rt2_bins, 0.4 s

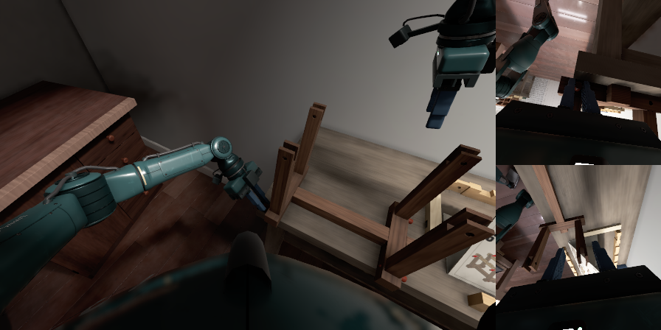R 438 -353 1129, -13 -22 -97, 86 -52 0, 51. L 427 -45 823, -38 -60 -70, 85 -53 -1, 14. Base. Head 0 48. Camera 108 0 1350, 67 0 -74, 0 -100 0

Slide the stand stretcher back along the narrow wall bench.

0 128 128 128 128 128 128 137 124 122 128 128 128 128 226 128 128 128 128 128
